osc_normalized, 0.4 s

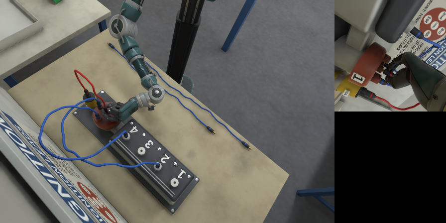R 623 -244 156, 1 -99 -12, 100 1 -2, 8, tips 14 35 123, 22 59 125, 9 58 125, -11 43 56, -22 42 51. Base. Camera 932 0 930, -43 1 -90, -22 97 12

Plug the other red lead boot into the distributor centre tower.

[-0.012, 0.001, -0.058, 0.033, -0.058, -0.003, 1.00, 0.006, 0.001, 0.000, 0.000, 0.000, 0.000, -0.004, 0.006, 0.002, 0.000, 0.000, 0.000, 0.000, 0.000, 0.000, 0.000, 0.000, 0.000]
